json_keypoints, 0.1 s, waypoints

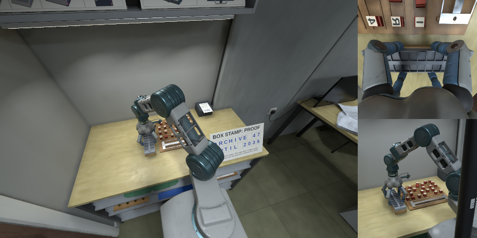R 579 219 40, -1 0 -100, -72 70 0, 93, tips 0 -56 157, 56 0 157, 0 56 158, -56 0 158. Base. Camera 20 144 752, 68 -17 -71, -24 -97 0
{"arm": {"points": [580.2, 218.7, 160.0, 620.1, 179.1, 39.8, 538.8, 258.1, 40.3], "thumb": [0.0, -55.9, 157.0], "index": [55.8, 0.0, 157.5], "middle": [0.0, 56.5, 157.6], "ring": [-56.4, 0.0, 157.5]}, "base": [0.0, 0.0, 0.000]}

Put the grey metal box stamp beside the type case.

{"arm": {"points": [580.1, 217.3, 160.3, 614.8, 183.1, 40.1, 544.5, 251.7, 40.5], "thumb": [0.0, -46.9, 155.9], "index": [38.8, 1.0, 155.3], "middle": [-1.0, 38.5, 155.4], "ring": [-38.4, 1.0, 154.5]}, "base": [0.3, 0.0, 0.000]}
